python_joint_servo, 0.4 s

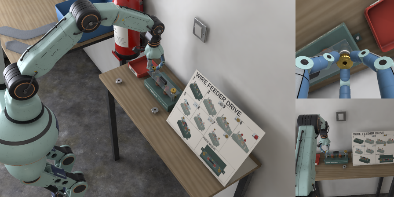R joints 0 41 73 0 57 -33, 594 4 125, 1 0 -100, 83 55 0, 20, tips 0 -18 146, 16 8 146, -15 9 146. Torso joints 269. Base. Camera -75 -1178 1361, 32 60 -73, 88 -47 1
arm.servo_j([-0.008, 0.715, 1.280, -0.006, 0.998, -0.574])
arm.gripper.move(0.020)
arm.move_thumb(0.000, -0.018, 0.146)
arm.move_index(0.016, 0.008, 0.146)
arm.move_middle(-0.015, 0.009, 0.146)
torso.move(0.269)
base.move(0.000, 0.000, 0.000)

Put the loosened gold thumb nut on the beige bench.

arm.servo_j([-0.007, 0.717, 1.272, -0.007, 1.009, -1.527])
arm.gripper.move(0.005)
arm.move_thumb(0.000, -0.002, 0.138)
arm.move_index(-0.005, -0.004, 0.133)
arm.move_middle(0.003, -0.001, 0.134)
